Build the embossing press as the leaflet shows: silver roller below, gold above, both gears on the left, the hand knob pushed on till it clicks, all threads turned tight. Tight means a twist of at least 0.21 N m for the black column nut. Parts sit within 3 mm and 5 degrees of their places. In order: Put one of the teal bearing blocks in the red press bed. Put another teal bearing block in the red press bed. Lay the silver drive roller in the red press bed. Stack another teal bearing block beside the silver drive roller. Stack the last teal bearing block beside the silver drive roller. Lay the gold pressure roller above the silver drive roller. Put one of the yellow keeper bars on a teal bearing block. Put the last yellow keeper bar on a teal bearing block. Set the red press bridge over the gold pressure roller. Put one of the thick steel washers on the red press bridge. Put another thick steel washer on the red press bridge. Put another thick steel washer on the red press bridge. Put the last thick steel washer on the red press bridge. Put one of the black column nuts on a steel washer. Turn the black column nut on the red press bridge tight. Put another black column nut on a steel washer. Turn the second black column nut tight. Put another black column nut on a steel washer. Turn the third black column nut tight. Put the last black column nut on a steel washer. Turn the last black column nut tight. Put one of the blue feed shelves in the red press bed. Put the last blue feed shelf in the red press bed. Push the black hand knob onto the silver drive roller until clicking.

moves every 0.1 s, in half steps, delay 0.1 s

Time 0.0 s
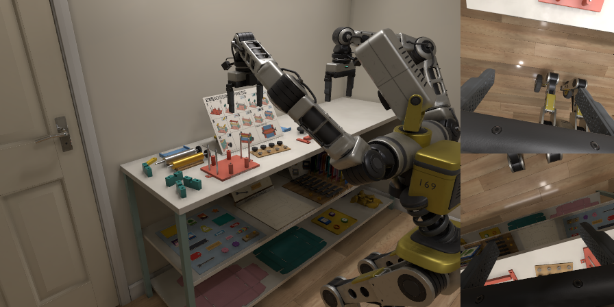C522 R596575553500600500418500443110e666537557 L509575528500600500582500557110e534550467

hold
R500496500 L500496500
R500484500e500484500 L500484500e500484500
R500468500e500466500 L500468500e500466500
R500456500e500458500 L500456500e502456502
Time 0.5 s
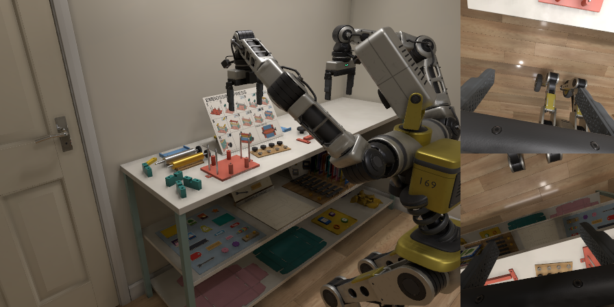C522 R596574553500600500418500443110e666536557 L509574528500600500582500557110e534548468

R500448500e498458498 L500448500e503456506
R500452500e498458498 L500452500e501458504
R500458498e500460500 L500458500e500460500
R500462500e500460500 L500462500e500460498
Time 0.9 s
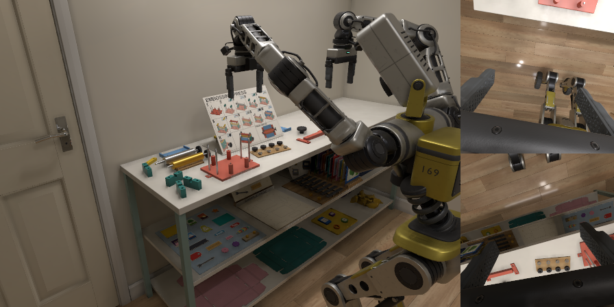C522 R596563553500600500418500443110e666527557 L509563528500600500582500557110e535539468

R500462500e500460500 L500462500e500460498
R500462500e500460500 L500462500e498460500
R500462500e500460502 L500462500e498460500
R500468500e502460502 L500468500e497462496
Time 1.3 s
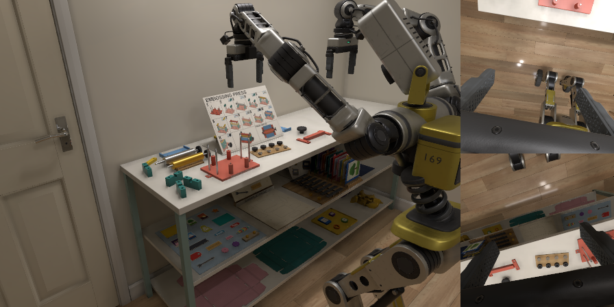C522 R596553553500600500418500443110e666518557 L509553528500600500582500557110e535530468

R500482500e504470502 L500482500e495472493
L500494500
hold
hold
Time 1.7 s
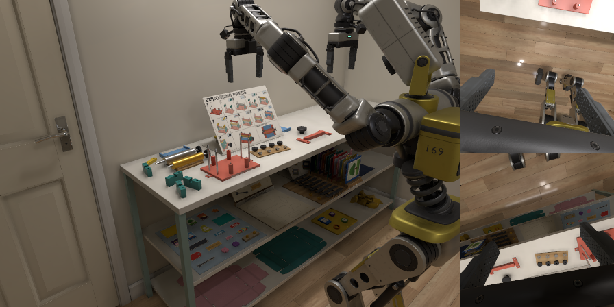C522 R596550553500600500418500443110e667511557 L509550528500600500582500557110e534524467

hold
hold
R500498502
R495500509500506502500
R489506523497516508500e502512520
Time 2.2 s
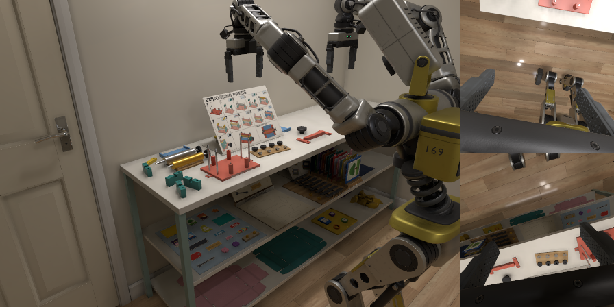C522 R596550553500600500418500443110e666512557 L509550528500600500582500557110e534524467

R483510540492528513500e505524539
R479516560490538515500e506532549
R472522577486550518500e507540557
R471530591483560520500e512552564
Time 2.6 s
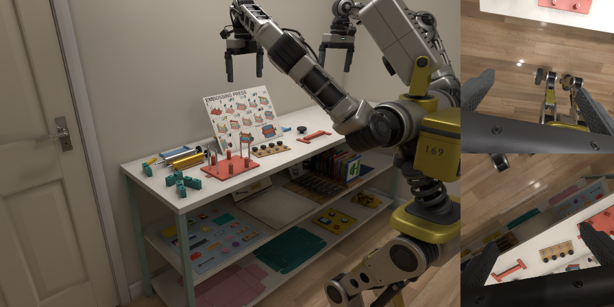C522 R592553564490599495407488465110e667516565 L509550529500600500582500557110e534524467

R474540610479570520500e516562568
R480554627475580521500e522572569
R491568640473590519500e528582566
R504582648472594517500e533588560
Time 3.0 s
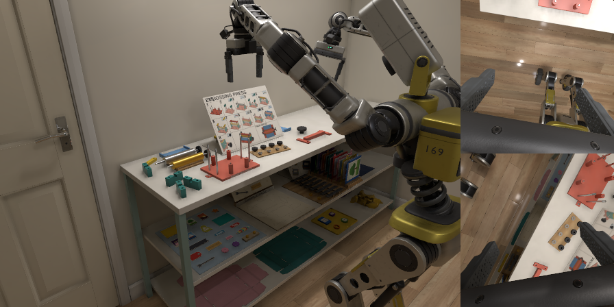C522 R587561585472596490405474515110e670530579 L509550528500600500582500557110e534524467

R520596652470598514500e540592553
R538610652471598510500e543594544
R557618646473598507500e544592534
R572622636475594505500e548582522
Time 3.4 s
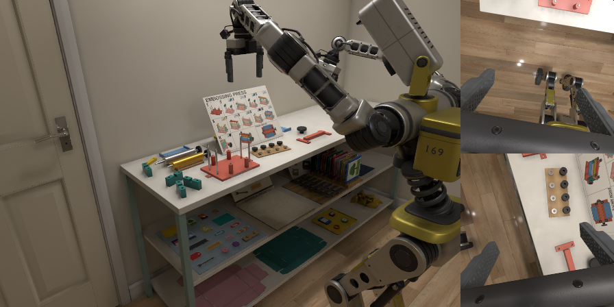C522 R592585623456590497452480585110e678550591 L509550529500600500582500557110e534524467

R584620619477588503500e549574512
R592612600482580502500e550566506
R591600582486568500500e542554501
R583584563490556499500e534542498
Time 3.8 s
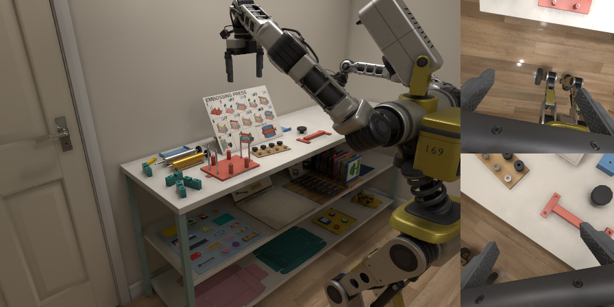C522 R611611648457590510514495599110e688567595 L509550529500600500582500557110e534524467

R567566545492544499500e529536497
R549542530496530500500
R528524516498516498500
R509510505500506498500
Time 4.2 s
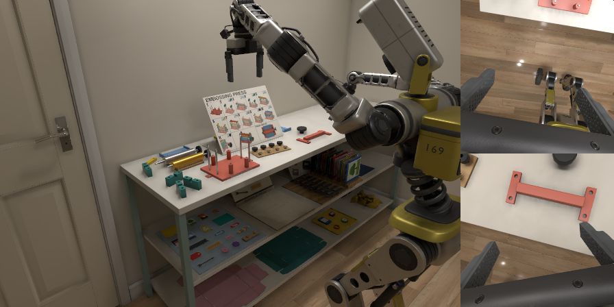C522 R624624657461591518542500591110e694574594 L509550529500600500582500557110e534523467

R500500500
hold
hold
R500486500
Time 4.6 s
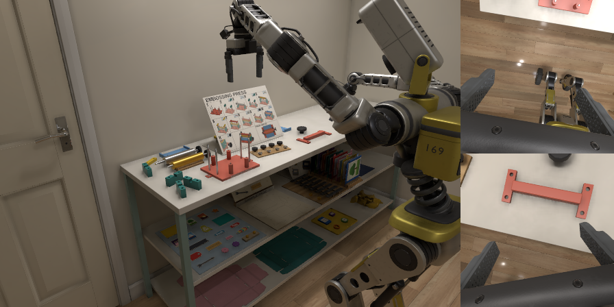C522 R624625657462591519544500590110e695575594 L509550528500600500582500557110e534523467

R500468500
R500450500
R500440500500500500490
R498446500
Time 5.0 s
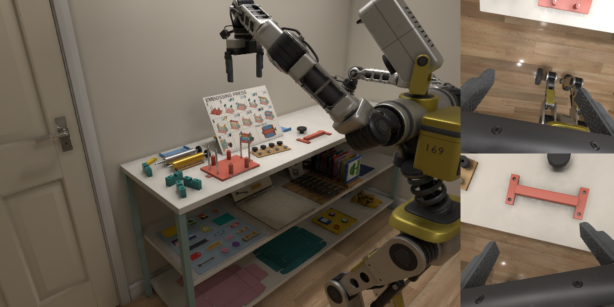C522 R625616657462591519544500590107e695572594 L509550529500600500582500557110e534523467

R500462500
R500482500
R500494500
hold
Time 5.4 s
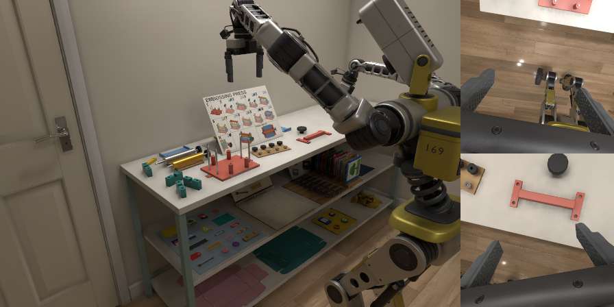C522 R624609657462591519543500590100e694569594 L509550529500600500582500557110e534523467

hold
B500500503
B500500510
B500500522
R496500500 L498500498 B501500533
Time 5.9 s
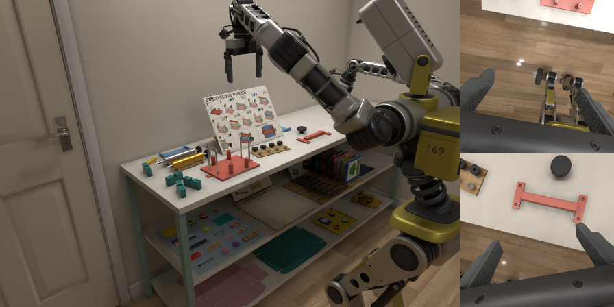C522 R622609657462591518542500591100e692569595 L509550527500600500581500558110e534523466

B501500544
B501500553
R498500498 L500500498 B500500561
B501500567
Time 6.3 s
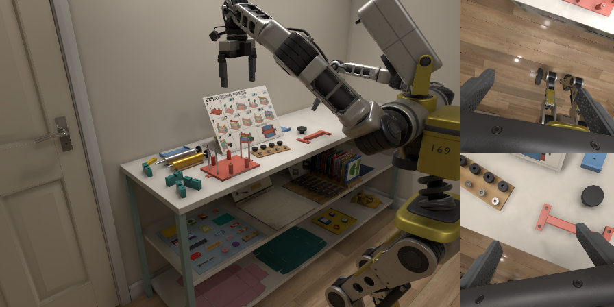C522 R595610652460591512528500596100e676569601 L503550506500600500571500570110e536523452

R498498500500498500500 L500500498 B501500572
R498500500 B501500575
L500500498 B501500576
B501500576
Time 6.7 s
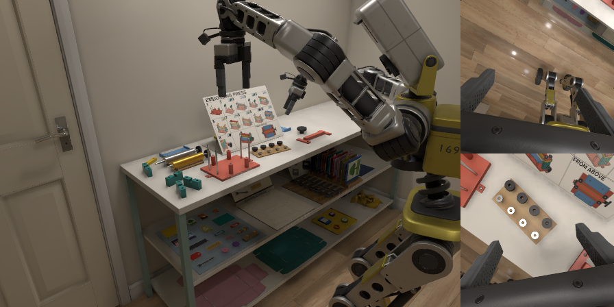C522 R561610641458591503508500600100e648569606 L500550479500600500556500583110e545524431

B501500575
B501500571
B501500565
R502500502 L500500502 B501500557
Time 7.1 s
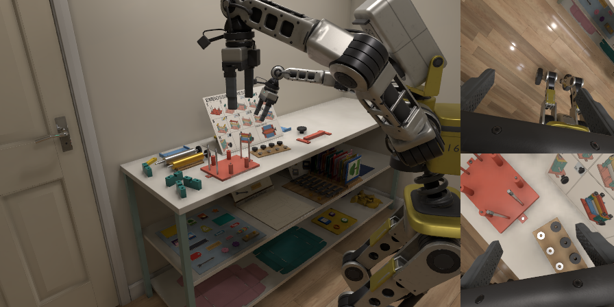C522 R526610619459591494485500599100e619569605 L503550448500600500536500593110e558524410

B501500549
B500500540
B500500530
R502498502 L500498502 B500500519
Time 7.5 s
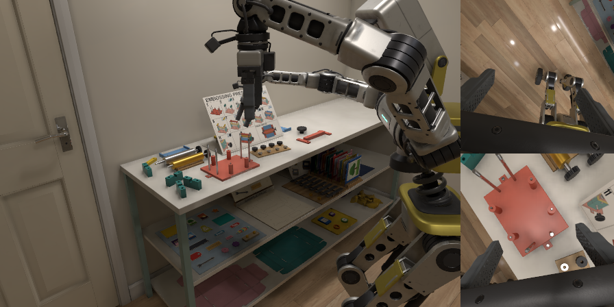C522 R505610598460591487469500595100e600569601 L510550426500600500520500598110e570524399

R502500502 B501500508
R501500504 L500500504 B506500502
B515500502
R498502500498502500500 B526501506
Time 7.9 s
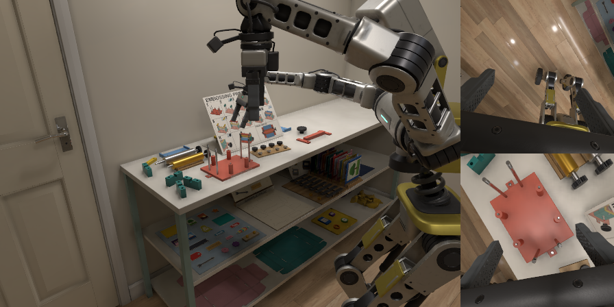C522 R501609596460591486466500594100e595569600 L510549423500600500518500598110e571523397

B536501510
R498502500500500500500 B544500512
B552500513
B558501514
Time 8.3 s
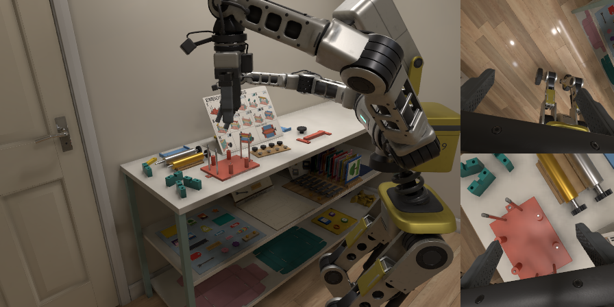C522 R481609594460590485464500593100e577569601 L495549422500600500515500599110e559523398

B562501516
L498502498 B564501517
B566501517
B565501516
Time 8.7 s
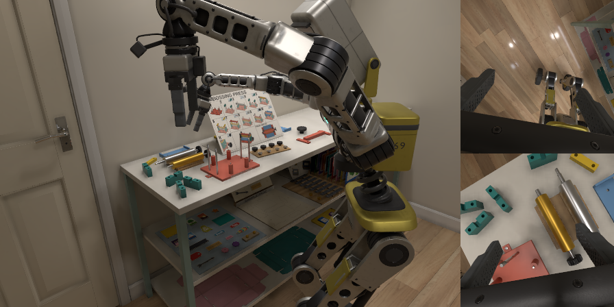C522 R452609591461590483460500592100e545569603 L474550420500600500510500599110e536523398

B562501516
B557501515
B551501513
B544500511
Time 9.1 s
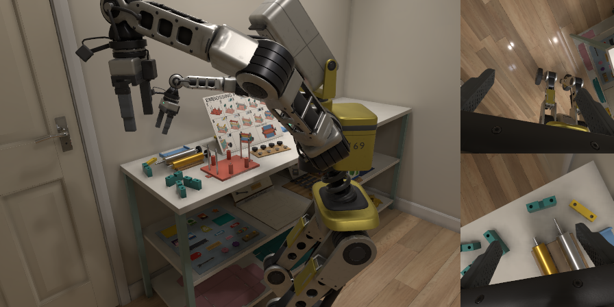C522 R416609585462591481455500589100e511569602 L447550416500600500505500600110e513523398

B536500509
B526500507
B515500504
B506500502
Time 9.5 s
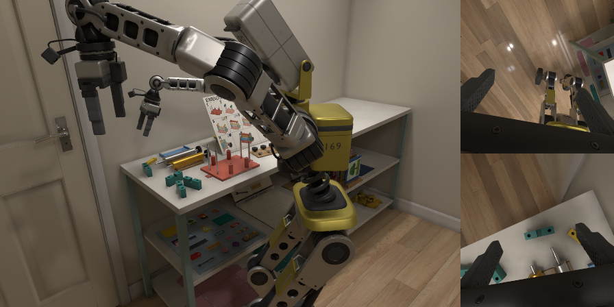C522 R399610582463591480453500588100e492569601 L434550413500600500502500600110e499523397

hold
hold
hold
hold
R500524500
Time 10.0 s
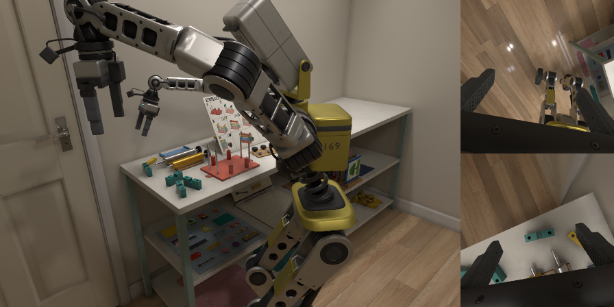C522 R398609582463591480453500588100e490569601 L434550413500600500502500600110e498523397

R500552498
R498582498
R497600496
R499590496502500500500
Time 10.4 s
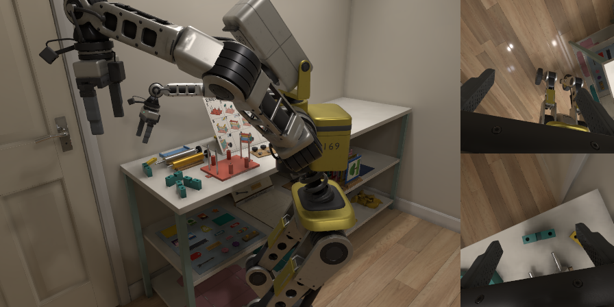C522 R398620582463591480453500588100e490573601 L434550413500600500502500600110e498523397

R500564498
R500532498
hold
hold
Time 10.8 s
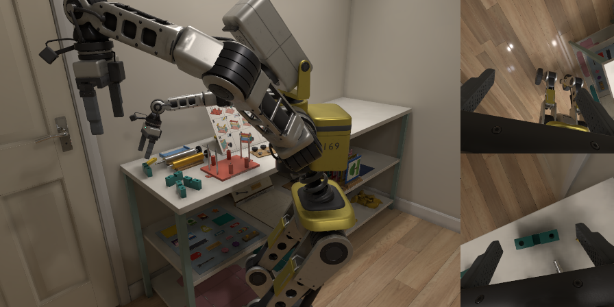C522 R398634581463591480453500588100e490579601 L434550413500600500502500600110e498523397

hold
hold
R502514498500498500500
R504532497500496500500
R507546495498496500500
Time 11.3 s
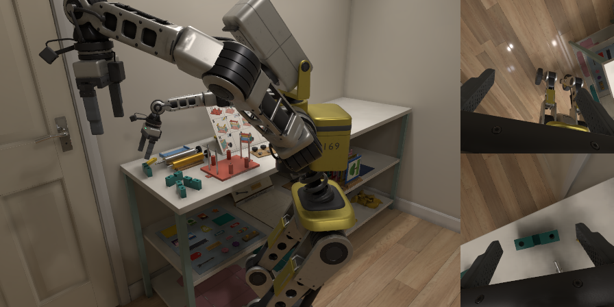C522 R398636581463591480452499588100e490580601 L434550413500600500502500600110e498523397

R507552493498496500500
R504552497
R500546498
R500538500
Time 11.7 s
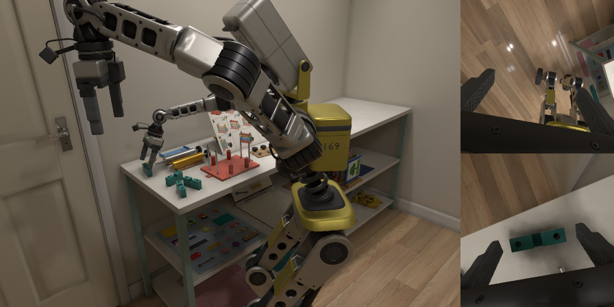C522 R399645580463591478450500587100e490584601 L434550413500600500502500600110e498523397

R500528500
R500516502
hold
R500502502
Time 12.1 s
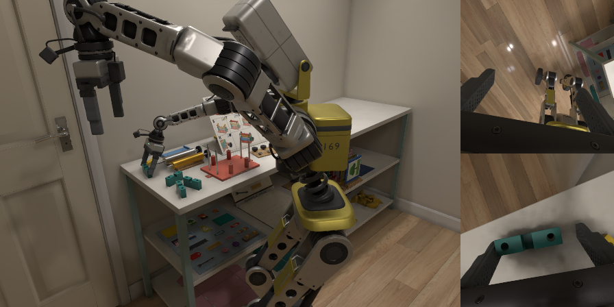C522 R399652579463590478450501586100e489587599 L434550413500600500502500600110e498523397

R500500502502500500467
hold
R500500502500500500500
R500500500
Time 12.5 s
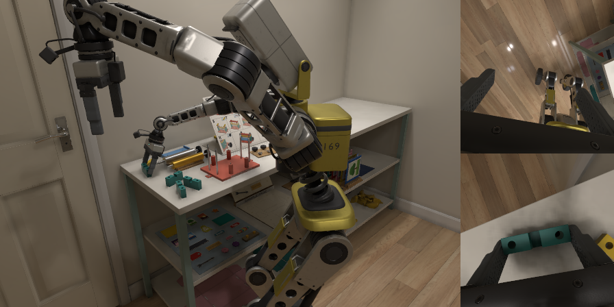C522 R399653580463591479450500586080e489587599 L434550413500600500502500600110e498523397

hold
hold
R500480498500498500500
R503456494500496500500
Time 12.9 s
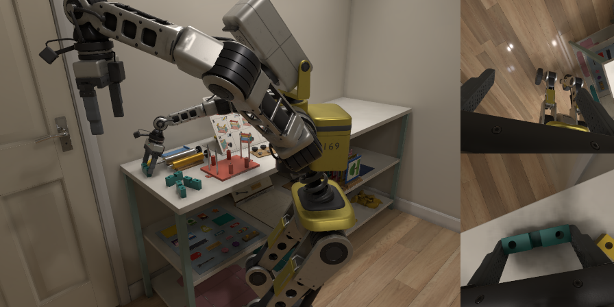C522 R399653580463591479450500586080e489587599 L434550413500600500502500600110e498523397

R516434470500490500500
R534428440500482500500
R548432417500476500500e522464521
R556440404498474500500
